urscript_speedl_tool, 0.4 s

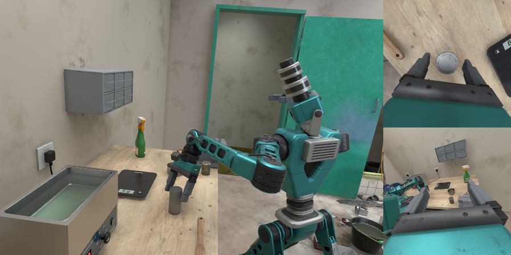R 436 142 1237, -98 7 -17, -17 6 98, 94. L -18 460 802, -28 93 -26, -67 0 74, 80. Camera 534, 2 25 97, 100 -8 0

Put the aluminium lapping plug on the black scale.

speedl(in_tool([0.000, 0.000, 0.000, 0.00, 0.00, 0.00]), a=5) # right
rq_move(0) # right
speedl(in_tool([-0.001, 0.000, 0.051, 0.01, 0.00, 0.00]), a=5) # left
rq_move(73) # left
